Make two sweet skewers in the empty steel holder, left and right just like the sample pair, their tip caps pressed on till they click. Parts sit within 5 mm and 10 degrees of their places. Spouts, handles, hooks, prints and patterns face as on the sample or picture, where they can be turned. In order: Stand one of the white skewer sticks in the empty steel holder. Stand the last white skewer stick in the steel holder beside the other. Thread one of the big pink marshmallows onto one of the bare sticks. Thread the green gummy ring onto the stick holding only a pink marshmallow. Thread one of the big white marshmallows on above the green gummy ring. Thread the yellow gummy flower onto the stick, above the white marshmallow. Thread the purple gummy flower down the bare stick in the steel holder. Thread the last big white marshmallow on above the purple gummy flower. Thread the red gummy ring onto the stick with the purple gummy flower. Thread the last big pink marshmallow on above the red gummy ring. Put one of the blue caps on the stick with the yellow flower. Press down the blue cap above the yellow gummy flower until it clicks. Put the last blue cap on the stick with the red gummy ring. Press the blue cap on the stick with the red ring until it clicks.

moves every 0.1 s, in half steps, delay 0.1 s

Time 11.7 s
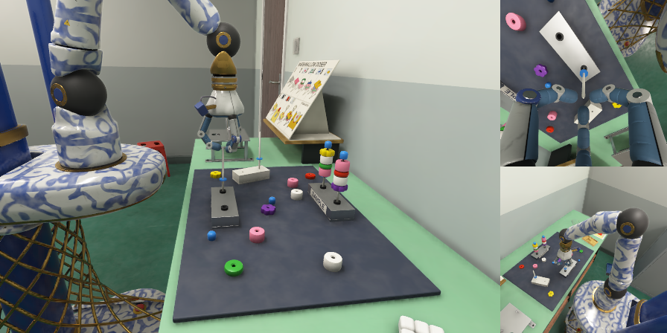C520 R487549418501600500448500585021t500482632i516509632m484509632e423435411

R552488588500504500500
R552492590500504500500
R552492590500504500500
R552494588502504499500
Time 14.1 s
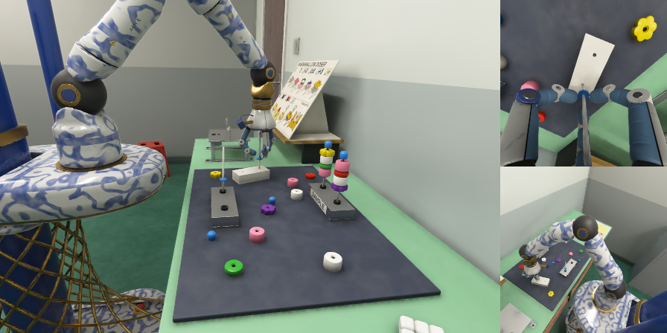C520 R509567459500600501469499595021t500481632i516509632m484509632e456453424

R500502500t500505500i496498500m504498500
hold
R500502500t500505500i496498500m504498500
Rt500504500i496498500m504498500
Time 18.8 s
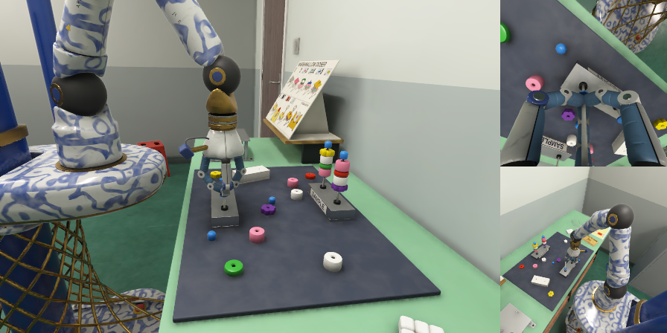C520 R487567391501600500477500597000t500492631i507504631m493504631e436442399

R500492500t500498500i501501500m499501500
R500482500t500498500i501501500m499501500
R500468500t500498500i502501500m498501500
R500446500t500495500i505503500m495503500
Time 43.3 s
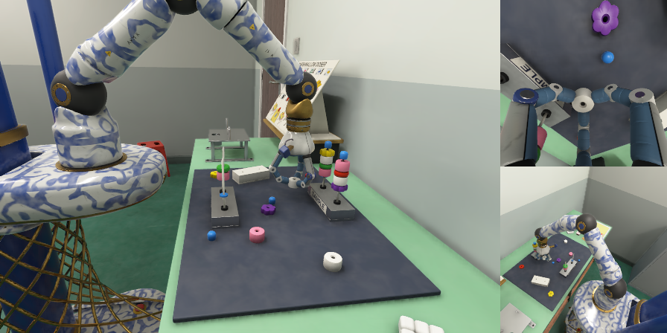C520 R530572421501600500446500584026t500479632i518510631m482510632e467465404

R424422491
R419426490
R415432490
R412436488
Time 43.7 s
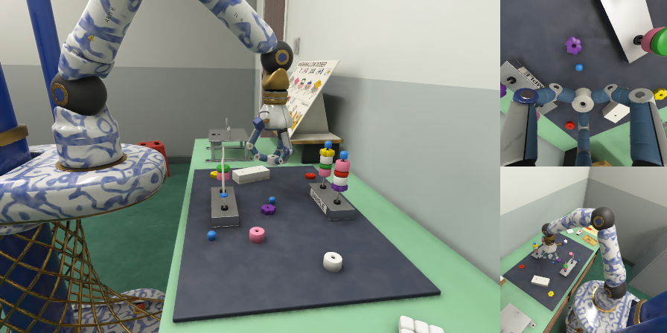C520 R514556419502600500446501584026t500479632i518510631m482510632e450449403

R410438489
R411442491
R419448490
R430458491
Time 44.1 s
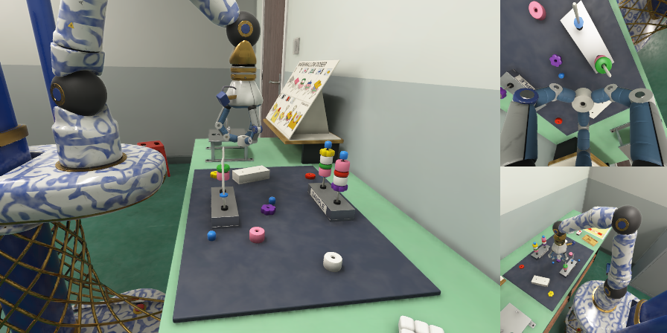C520 R495543416502600500446501584026t500479632i518510631m482510632e429437407

R448470494
R467480496
R485490499
hold
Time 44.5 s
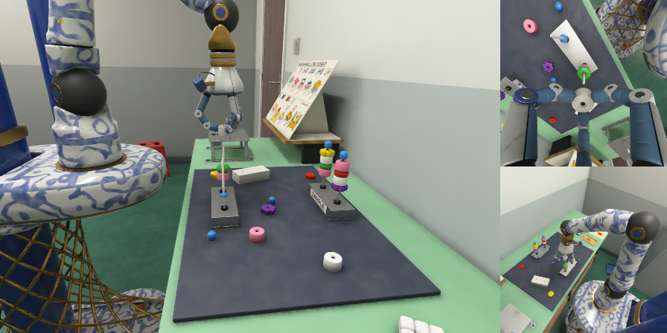C520 R485537415501600500446500584026t500479632i518510631m482510632e415433412

R500500500
R500500500
R500502500
R499516496i495496498
R498530492
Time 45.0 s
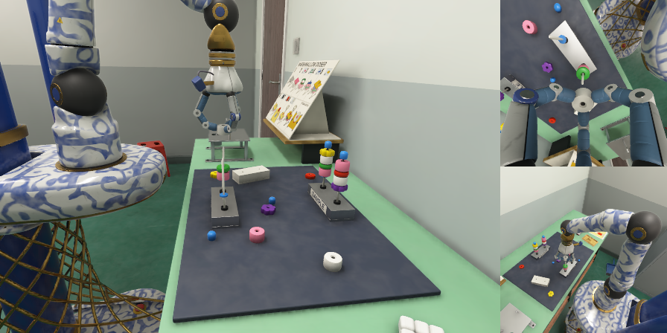C520 R485537415501600500446500584026t500479632i518510631m482510632e415433413

R498534494
R499530498
R500532500
R499534498
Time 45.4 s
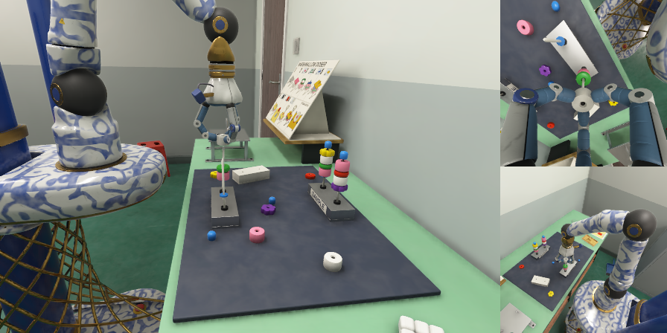C520 R485544414500600500446500584026t500479632i518510632m482510632e418434411

R499522498
hold
hold
hold
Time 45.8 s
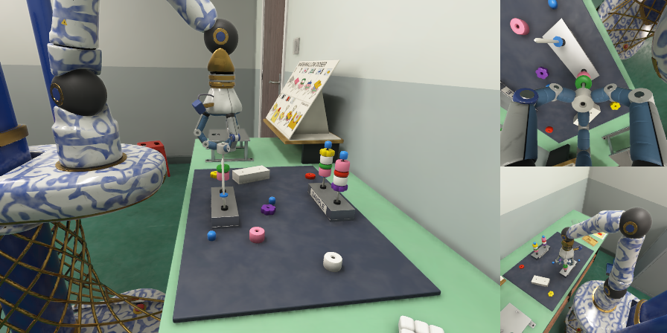C520 R485549414501600500446500584025t500479632i518510632m482510632e421435409

R498516501
R497532499
R497540497
R496538499
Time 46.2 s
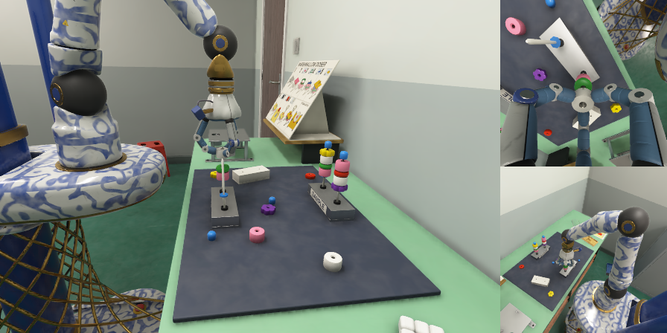C520 R484553413500600500446500584025t500479631i518510632m482510632e423435408

R496530501
R500520500
hold
Rm505496498
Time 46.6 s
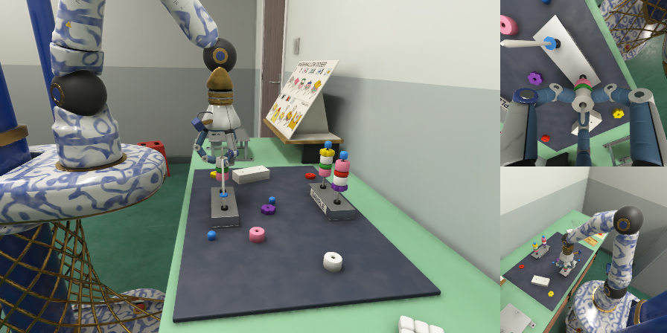C520 R484558413501600500446500584025t500479631i518510632m482510631e427437407

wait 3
Rt500502499i497498499m503498499
R500500500t500501500i499500500m501500500
R500498500t500499500i501500500m499500500
R500496500t500498500i502501500m498501500
R500482500t500498500i502501500m498501500
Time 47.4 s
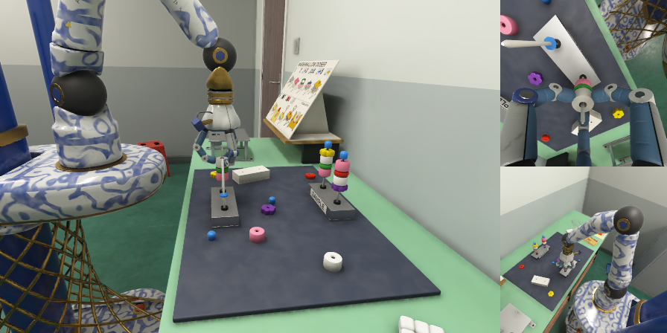C520 R484558413501600500446500584027t500478632i518511632m481511632e427437407

R500464500t500497500i502501500m498501500
R500442500t500492500i507504500m493504500
R499426504i507504500
R497414518
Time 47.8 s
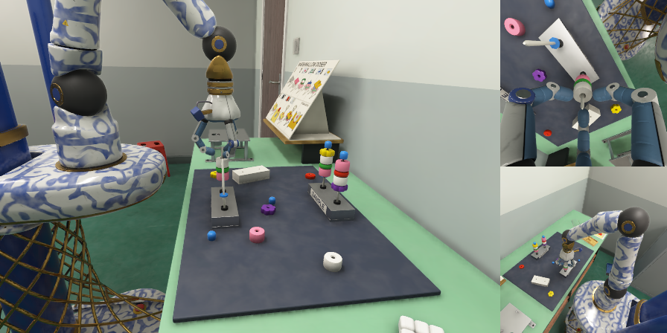C520 R484550413501600500446500584035t500473632i522512632m478512632e422435409

R493418536t500498501
R489464562
R484518581501502502500
R485556583
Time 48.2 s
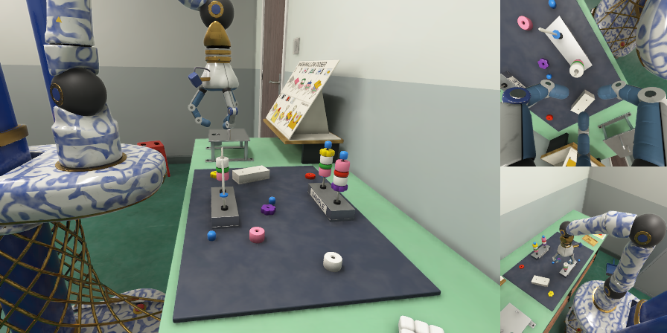C520 R482536421501600500446500584046t500468632i527515632m473515632e411433415

R485574576
R485582570
R486584568
R485584566
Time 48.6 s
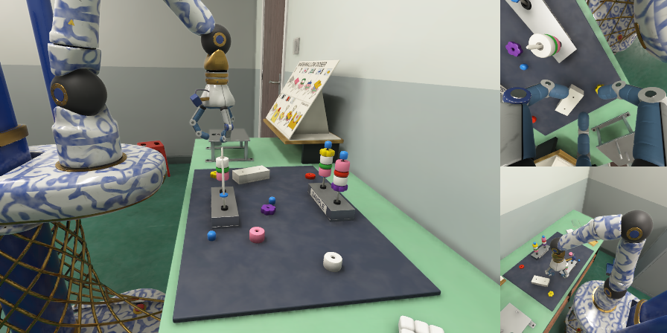C520 R478551438500600500446500584047t500468633i527515632m473515632e422435414

R487584563
R487576559
R489562552
R491542538
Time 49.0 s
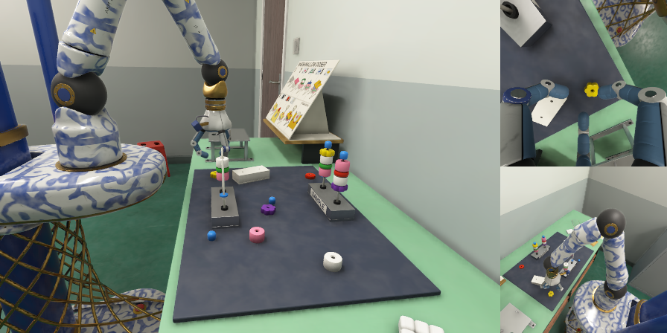C520 R475569452500600500447500585047t500468633i527515632m473515632e439441418

R494524527
R496510514
hold
hold
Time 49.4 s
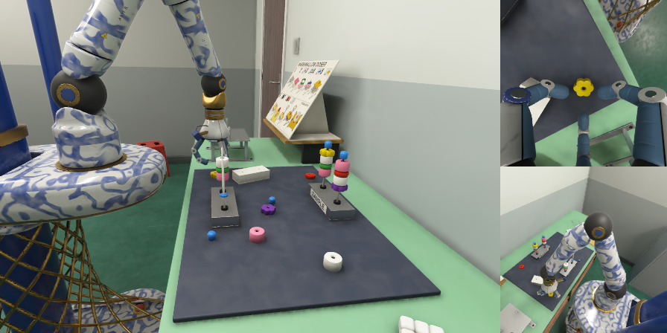C520 R474575458500600500447500585047t500468633i527515632m473515632e444445424

hold
R502522499500502500500
R502544499
R502544499500502500500
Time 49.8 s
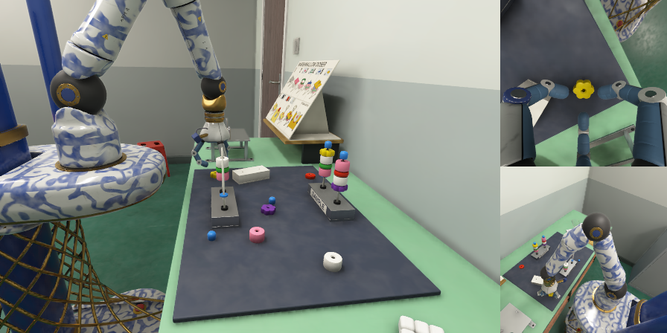C520 R474578458500600501447500585047t500468633i527515632m473515632e446446424

R499532498
R499516498
hold
hold
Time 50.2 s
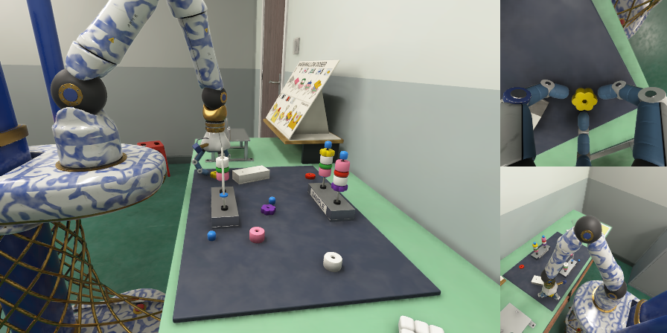C520 R474584458500600501448499585047t500468633i527515632m473515632e451450428

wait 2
R500502500t500505500i495498500m504498500
R500504500t500511500i491495500m509495500
Ri490494500m510494500
Rt500507500i494496500m506497500
Rt500500498i499499498m501500498
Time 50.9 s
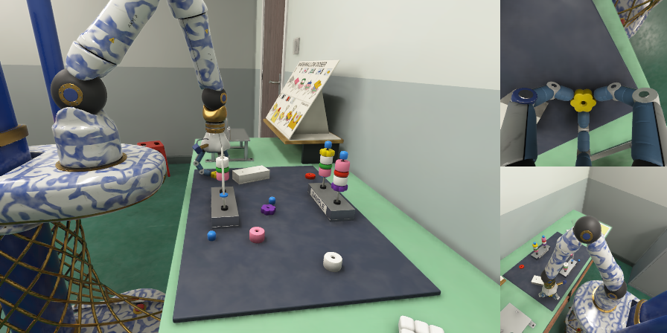C520 R474585458500600501448500585032t500476633i521512633m479512633e451450428

Rt500502497i496498496m504498496
Rt500503496i494497495m506496495
R500498500
R500488500t500503498m505497497
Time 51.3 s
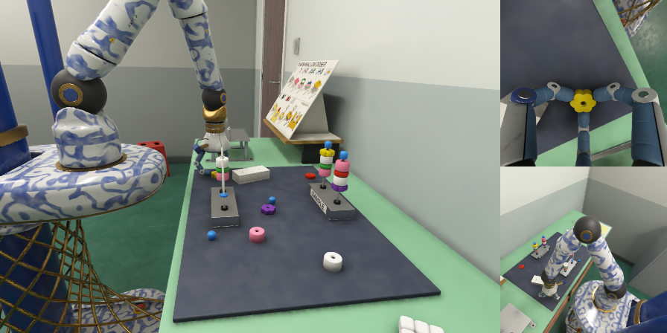C520 R474585458500600501448500585032t500476632i521512632m479512632e451450428

R499476498t500503499
R501458489500498500500i495497498
R506442479
R509430462500496500500
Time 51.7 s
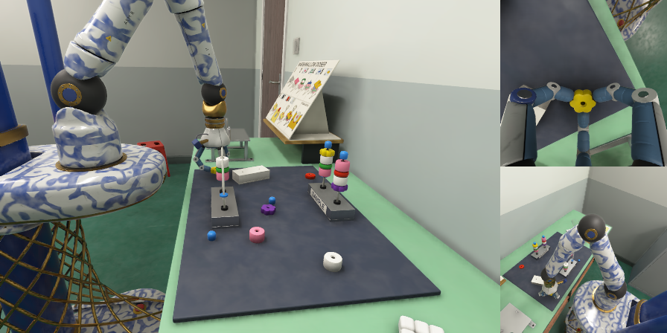C520 R474580457500600501447500585032t500476632i520512631m479512631e448447425

R513424448500494500500
R515424436500494500500
R517428429500496500500
R518432425498496501500
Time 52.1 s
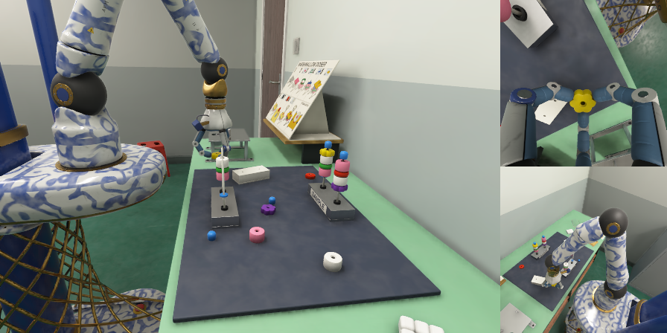C520 R477564447501600501444500583032t500476632i521512632m479512631e434439415

R519434422498494501500
R519438421501494502500
R519440422501494502500
R517448429498496501500
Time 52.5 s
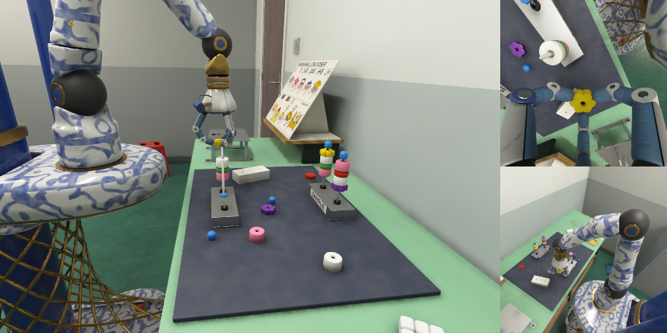C520 R481549430501600501441500581032t500476632i521512632m479512631e421434412

R514458439498496501500
R511470455
R507480468
R503490484
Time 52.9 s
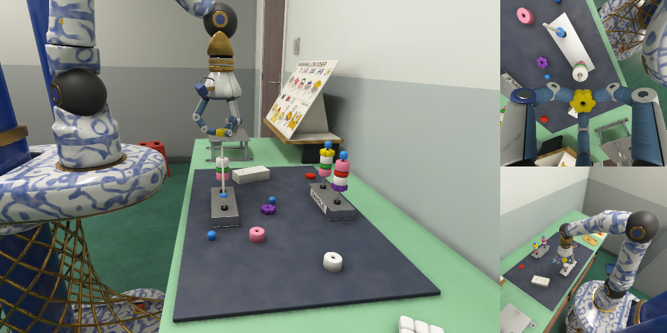C520 R484540417500600501439500579032t500476632i521512632m479512631e416433412

hold
hold
hold
R496518495500498500500
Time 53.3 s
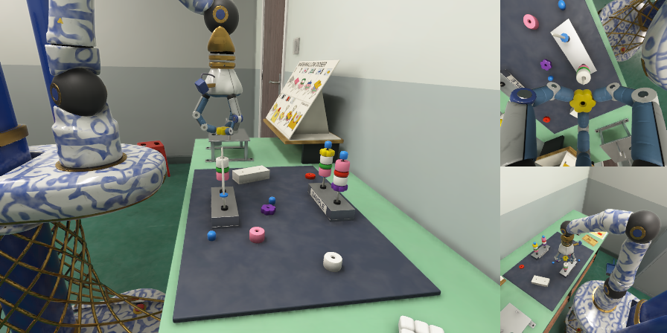C520 R485538415500600500439500579032t500476632i521512632m479512631e415433412

R494534489500496500500
R495534491
R497528497
R497528499
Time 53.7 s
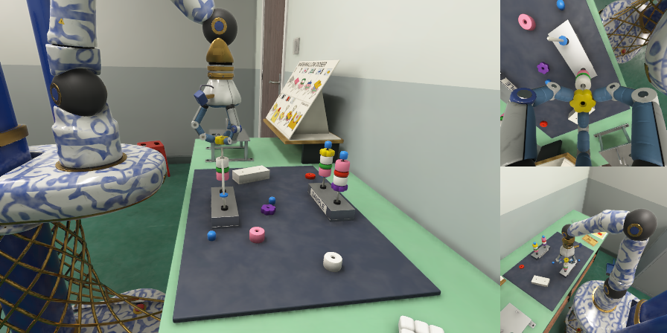C520 R484545413500600500438500578032t500476632i521512632m479512631e418434410

R500528500
R500518500
hold
Rm504498500
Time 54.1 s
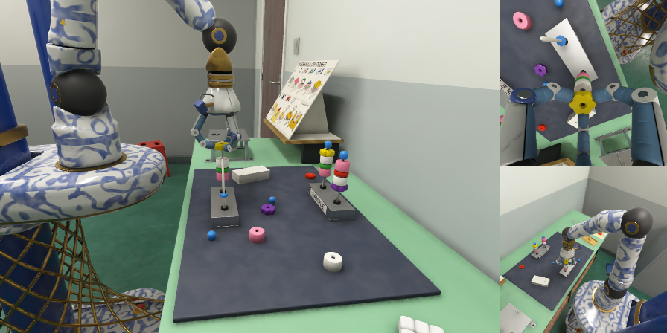C520 R484548413501600500438500578031t500476631i520511631m479511630e421435408

hold
R500510500
R500524500
R498538501500500500500
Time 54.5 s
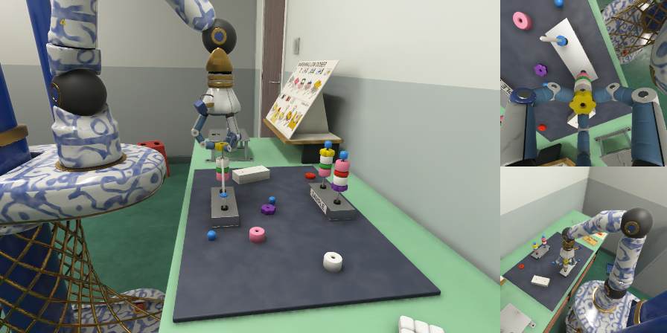C520 R484549413501600500438500578031t500476631i520511630m479511630e421435408

R498538501
R500528500
hold
hold
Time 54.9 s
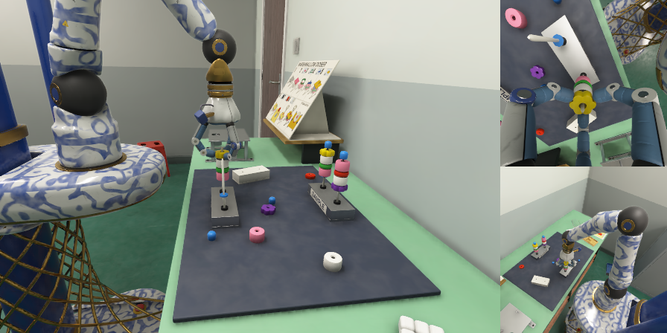C520 R484554413501600500437500578031t500476631i520511630m479511630e424436407

R497510499
hold
hold
R500506500t500502500i497498499m503498500
R500504500t500501500i499499500m501499500
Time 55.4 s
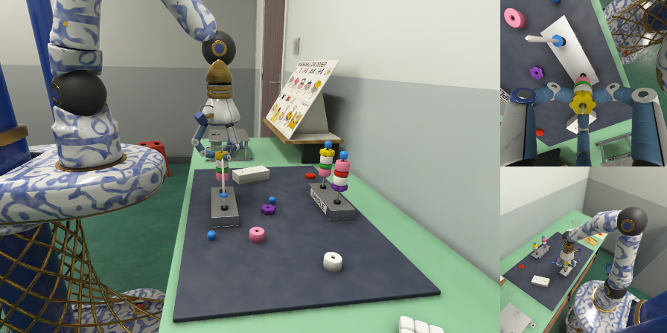C520 R484554413501600500437500578031t500476631i520511630m479511630e425436406

R500500500t500499500i501500500m500500499
R500496500t500499500m499501500
R500484500500502500500t500498500i501501500m499501500
R503472497500504500500t500498500i502501500m498501500
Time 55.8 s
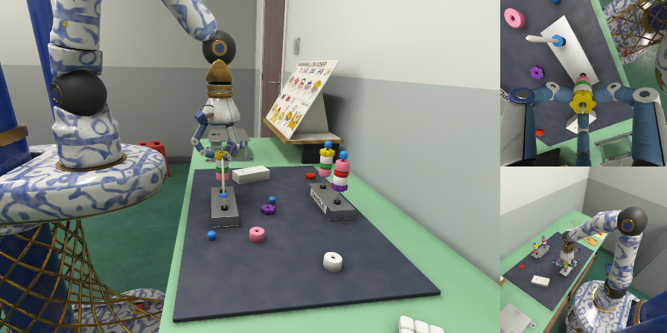C520 R484554413501600500438500578034t500475631i521512631m478512631e424436407

R515472481500508500500t500496500i503502500m496502500
R532482462500514500500t500496500i504502500m497502500
R547508449500520500500t500497501i503502501m497502501
R556532444500522500500t500498501i503502501
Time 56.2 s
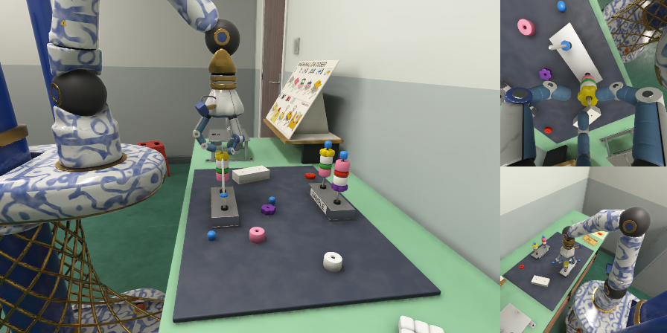C520 R487549409501600500443500582041t500471631i524514631m475514631e423436406

R559550449500522500500m499501501
R562558459500520500500t500499501i501501501m499501501e573544453
R564566475499522498500e574548463
R561568489499522498500e573550479
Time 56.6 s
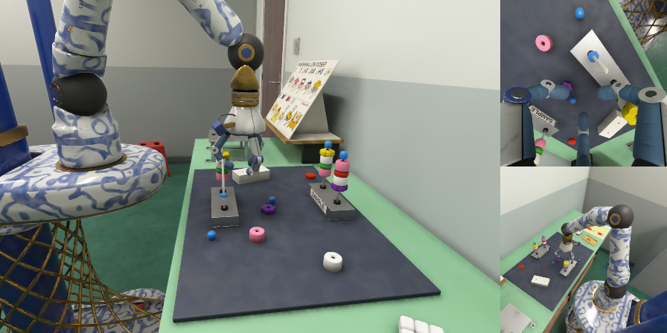C520 R500558399500600501456499590046t500469632i527515632m473515632e438443397

R552562506497518499500e565546494
R542554518497516499500
R528538521499512498500
R518524517499508498500
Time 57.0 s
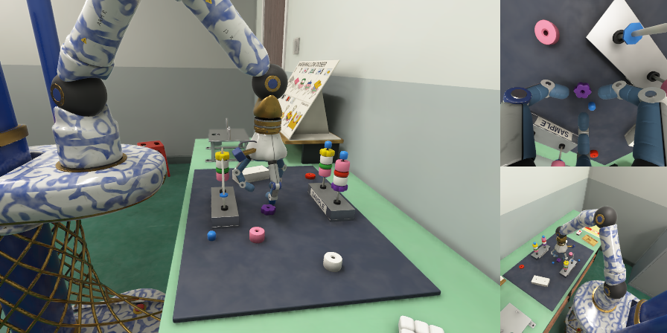C520 R511572399500600500470500595047t500468633i527516632m473515632e452453394

R509512510
hold
hold
hold
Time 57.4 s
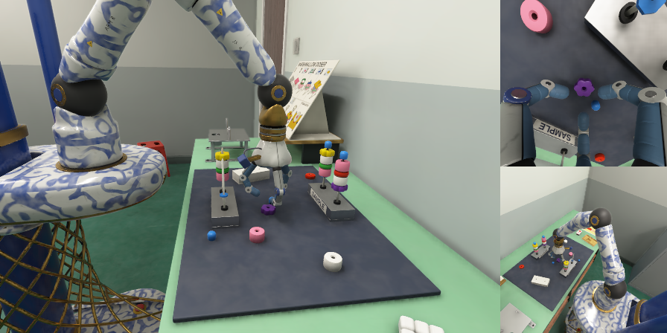C520 R514575401500600500473500596047t500468633i527516632m473516632e456456395

R498510501500506500500
R498520501500510500500
R500530500500510500500
R500536500500508500500
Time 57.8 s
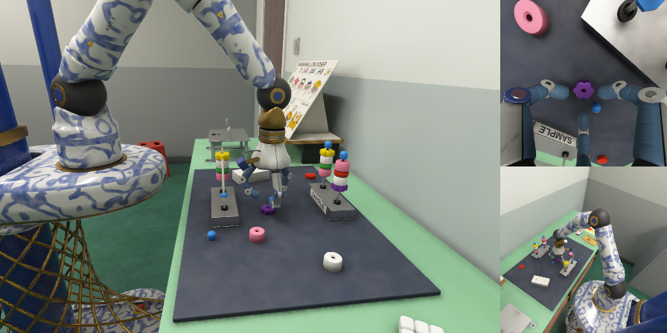C520 R514577401500600500477500597047t500468633i527516632m473516632e457457396

R500530500
R500520500
R497510499
hold
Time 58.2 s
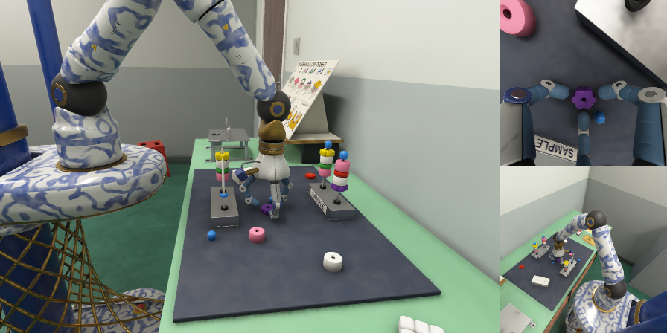C520 R514583401500600500480500598047t500468633i527516632m473516632e460460396

R500500500
hold
Rt500502500i498499500m502499500
R500502500t500508500i493496500m507496500
R500504500500502500500t500511500i490494500m510494500
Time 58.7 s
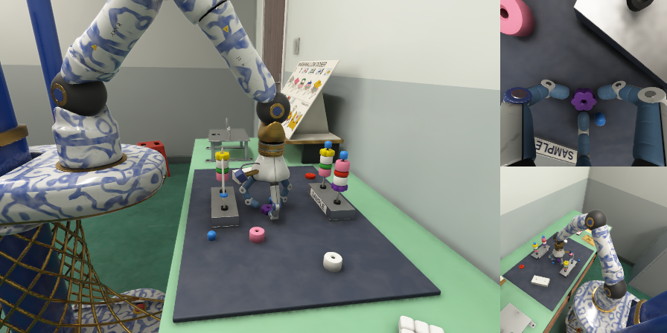C520 R514584401500600500480500598045t500469633i526515632m474515632e460460396

Rt500511500i490494500m510494500
Rt500500499i499499499m501500499
Rt500501497i497498496m503499496
Rt500503496i494496495m506497495
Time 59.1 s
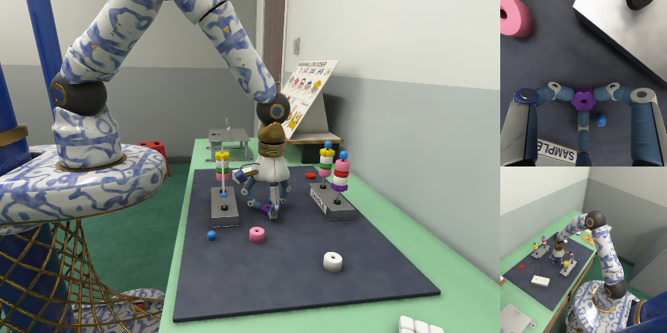C520 R514584401500600500481500598033t500476633i521512633m479512633e460460396

Ri494497496
R500498500m505497498
R500488500500498500500
R500474500500496500500
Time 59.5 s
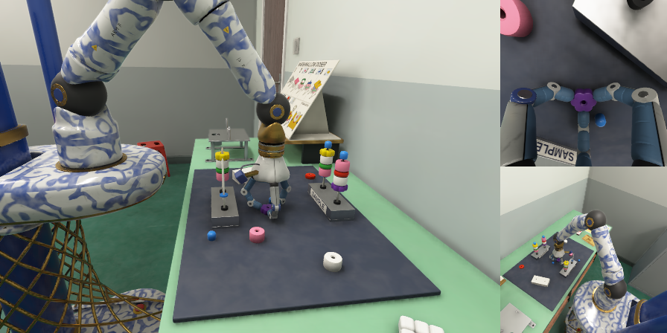C520 R514584401500600500481500598032t500476632i521512632m479512631e461460396

R497454499500492500500
R495434497500486500500
R488416495500480500500
R479402494500476500500
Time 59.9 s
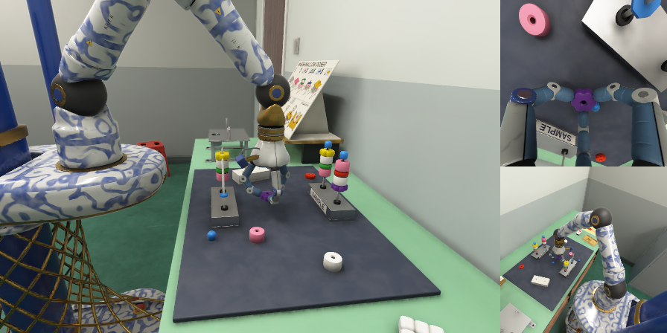C520 R513573401501600500473500596032t500476632i521512632m479512632e455455395

R467400490500474500500
R457404484501474502500
R445412480501474502500
R434422479501474502500
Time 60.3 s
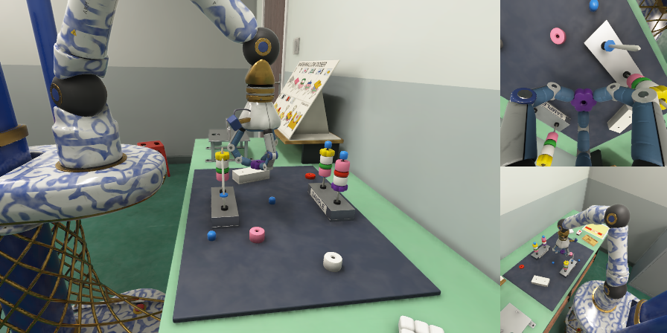C520 R505552398501600500455501589032t500476632i521512632m479512632e440444396

R433440480501476502500
R437458480501480502500
R451474484501486502500
R465484488501490502500
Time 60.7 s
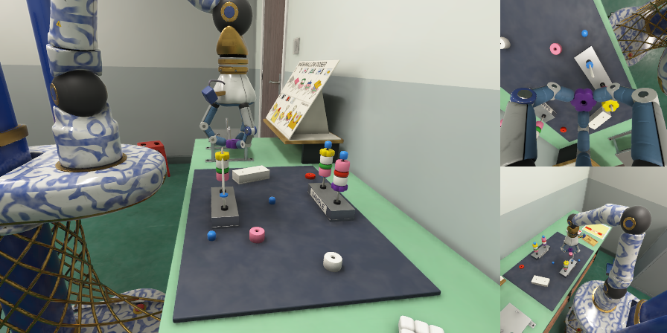C520 R491540394501600500441501581032t500476632i521512632m479512632e423436402

R483494493
R495498497
hold
hold
R495516491
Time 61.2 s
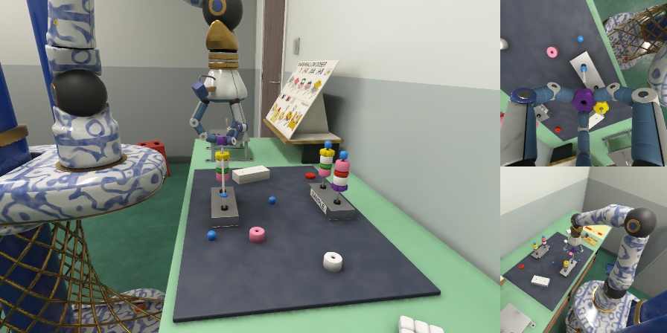C520 R488539393501600500439501579032t500476632i521512632m479512632e418435405

R491530486
R494532487500498500500
R496528495
R499528498500500500500
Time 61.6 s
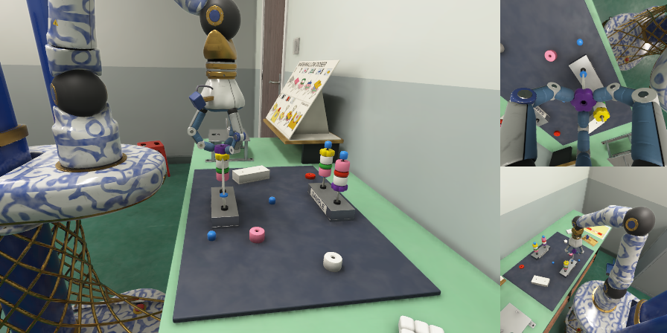C520 R487543390501600500438500579032t500476632i521512632m479512632e420435402

R500528500
R500518500
R498510501
hold
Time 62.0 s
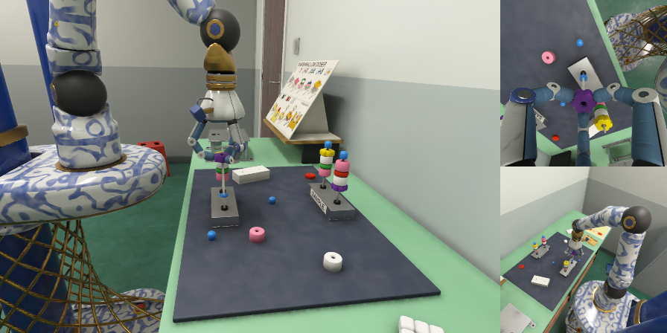C520 R487548390501600500438500579031t500476631i520512631m479511630e423436400

hold
R500504500t500502500i497498499m504498499
R500502500t500501500i499499500m501499500
R500502500t500499500i500501500m499500500
R500500500t500499500i501501500m499501500
R500496500t500498500i501501500m499501500
